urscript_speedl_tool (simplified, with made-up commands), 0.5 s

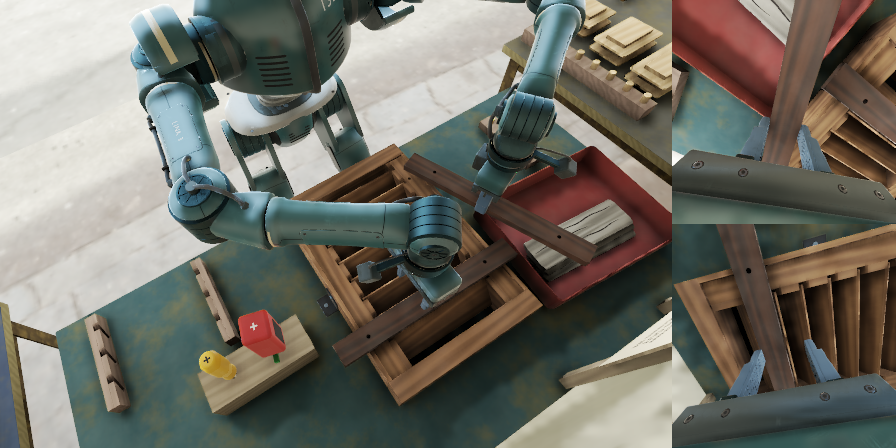R 81 623 227, -1 100 1, -51 -2 86, 56. L 233 632 400, 0 100 1, -61 1 -79, 39. Base. Camera 743, -7 87 49, 100 8 0

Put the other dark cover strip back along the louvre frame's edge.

right: speedl(in_tool([-0.051, -0.032, 0.009, 0.00, 0.00, -0.02]), a=5)
right: rq_move(125)
left: speedl(in_tool([-0.026, -0.097, 0.006, -0.01, 0.00, 0.68]), a=5)
left: rq_move(186)
set_base([0.000, 0.000, 0.000])
